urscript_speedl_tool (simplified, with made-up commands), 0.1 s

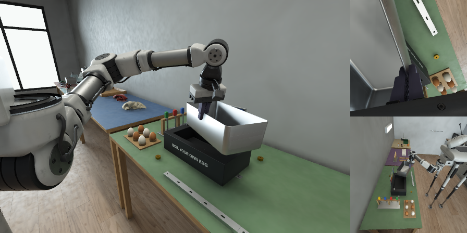R 97 198 561, -9 95 28, -94 1 -34, 3. Base. Camera 1275, 0 33 94, 100 1 0

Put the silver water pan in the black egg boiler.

speedl(in_tool([-0.158, -0.060, 0.048, -0.25, -0.07, -0.59]), a=5)
rq_move(255)
set_base([0.000, 0.000, 0.00])
